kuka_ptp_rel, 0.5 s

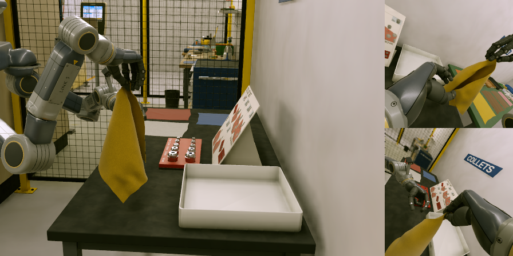R joints 24 80 -14 76 81 -101 -24, 542 -136 367, 18 38 -91, 40 81 42, 0, tips 14 44 123, 22 51 126, 5 47 126, -12 47 122, -28 49 110. L joints 45 63 -75 109 57 -33 87, 512 -30 241, 3 -96 -29, -100 -1 -5, 26, tips 15 -26 124, 23 -67 125, 6 -68 125, -10 -40 66, -21 -39 60. Torso joints 536. Base. Camera 771 -1197 554, -5 96 -27, 100 6 2

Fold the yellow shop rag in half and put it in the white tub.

R: PTP_REL {A1 -0.95, A2 0.30, A3 0.74, A4 -4.72, A5 3.35, A6 -2.16, A7 -6.46}
L: PTP_REL {A1 -3.60, A2 8.55, A3 2.65, A4 -10.75, A5 34.19, A6 -1.74, A7 -27.56}
L: GRIP(26.4)
